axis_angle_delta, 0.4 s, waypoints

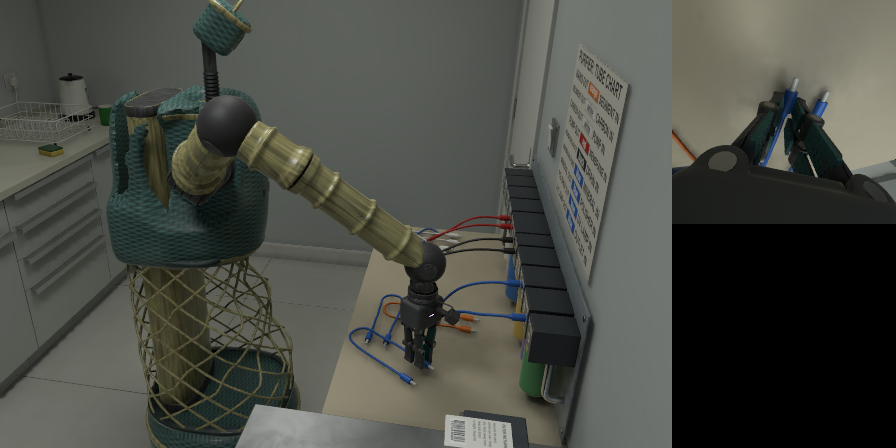R 694 -569 871, 0 0 -100, -65 -76 0, 13. Base. Camera 683 -1682 1688, -14 90 -41, 99 16 0

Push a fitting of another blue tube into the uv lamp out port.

position: 0.0 -0.1 9.7; rotation: -0.27 0.95 -0.13 0.2; gripper: 0.0
base: 0.0 0.0 0.0
